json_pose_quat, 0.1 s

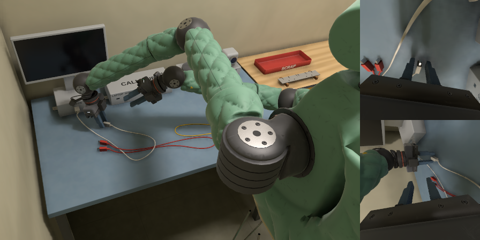R 738 329 167, 25 80 -55, -4 -56 -83, 34. L 809 437 18, -15 -22 -96, 82 -57 0, 28. Base. Camera -269 584 1042, 65 -32 -69, -39 -92 5
{"right": {"position": [0.738, 0.329, 0.167], "rotation": [0.464, -0.877, 0.078, -0.102], "gripper": 0.034}, "left": {"position": [0.809, 0.437, 0.018], "rotation": [0.065, 0.879, 0.457, -0.120], "gripper": 0.028}, "base": [0.000, 0.000, 0.000]}

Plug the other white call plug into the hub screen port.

{"right": {"position": [0.738, 0.330, 0.167]}, "left": {"position": [0.809, 0.438, 0.018], "gripper": 0.003}}
